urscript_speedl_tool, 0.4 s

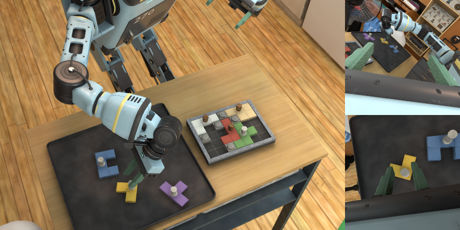R -120 1090 600, -54 81 -24, -40 1 92, 35. L 172 859 1077, -59 7 -81, -77 -36 53, 110. Base. Camera 1984, 0 79 61, 100 0 0

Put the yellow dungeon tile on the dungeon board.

speedl(in_tool([-0.048, 0.001, 0.065, -0.01, 0.00, 0.01]), a=5) # right
rq_move(175) # right
speedl(in_tool([0.000, 0.000, 0.000, 0.00, 0.00, 0.00]), a=5) # left
rq_move(0) # left
set_base([0.000, 0.000, 0.000])
